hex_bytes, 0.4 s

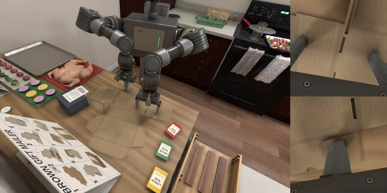R -78 620 682, 0 100 0, -95 0 30, 0. L 52 627 520, -1 100 -4, -95 0 32, 109. Base. Camera 642, 5 71 70, 100 -6 0

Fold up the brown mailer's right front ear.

57A863779800800800FF9800800800800800800019800800800
